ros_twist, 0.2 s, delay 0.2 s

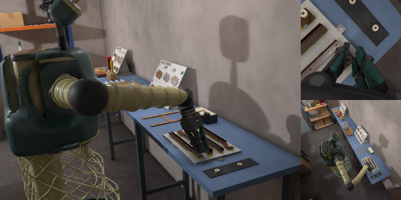R 619 -479 59, 25 -26 -93, -73 -68 0, 18. Base. Camera 272 -1576 619, 13 95 -28, 99 -15 -7

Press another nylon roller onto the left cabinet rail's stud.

twist: {linear: {x: -0.002, y: -0.001, z: -0.023}, angular: {x: 0.00, y: 0.00, z: 0.00}}
gripper: {position: 0.000}
cmd_vel: {linear: {x: 0.000, y: 0.000}, angular: {z: 0.00}}
